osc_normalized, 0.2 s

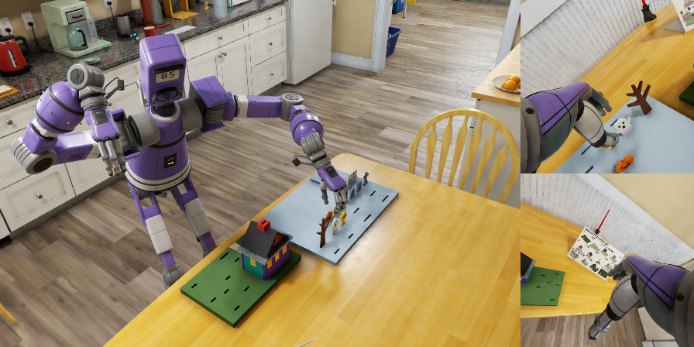R 418 -275 497, 0 0 -100, 99 -15 0, 96, tips 15 -12 123, 21 106 124, 4 106 125, -13 107 122. L 574 365 132, 8 1 -100, -100 -6 -8, 44, tips 15 -17 124, 24 -76 125, 6 -76 126, -10 -40 66. Base. Camera 1500 -505 1111, -71 44 -55, 56 83 -5

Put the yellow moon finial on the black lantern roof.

[0.000, 0.000, 0.000, 0.000, 0.000, 0.000, -1.00, 0.000, 0.000, 0.000, 0.000, 0.000, 0.000, 0.000, 0.000, 0.000, 0.000, 0.000, 0.000, 0.010, 0.181, -0.134, -0.005, 0.002, 0.201, 0.09, 0.000, 0.000, 0.000, 0.000, 0.000, 0.000, 0.000, 0.000, 0.000, 0.000, 0.000, 0.000, 0.000, 0.000, 0.000]
